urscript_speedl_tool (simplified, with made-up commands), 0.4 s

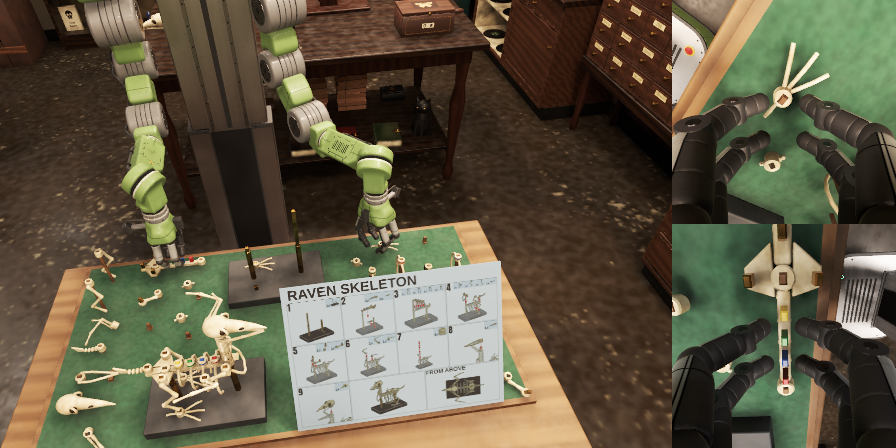R -460 927 873, 0 100 1, -13 -1 99, 19, tips 18 -18 146, 18 17 146, -18 17 146, -18 -17 146. L 72 929 912, 4 100 -3, 71 -5 -70, 24, tips 18 20 147, 18 -20 146, -18 -20 146, -18 20 146. Base. Camera 979, -3 69 73, 100 4 0

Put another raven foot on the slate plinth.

right: speedl(in_tool([0.000, 0.000, 0.000, 0.00, 0.00, 0.00]), a=5)
right: rq_move(217)
right: set_thumb([0.000, 0.000, 0.000])
right: set_index([0.000, 0.000, 0.000])
right: set_middle([0.000, 0.000, 0.000])
right: set_ring([0.000, 0.000, 0.000])
left: speedl(in_tool([-0.001, -0.002, 0.029, 0.00, 0.00, 0.00]), a=5)
left: rq_move(207)
left: set_thumb([0.000, 0.000, 0.000])
left: set_index([0.000, 0.000, 0.000])
left: set_middle([0.000, 0.000, 0.000])
left: set_ring([0.000, 0.000, 0.000])
set_base([0.000, 0.000, 0.000])
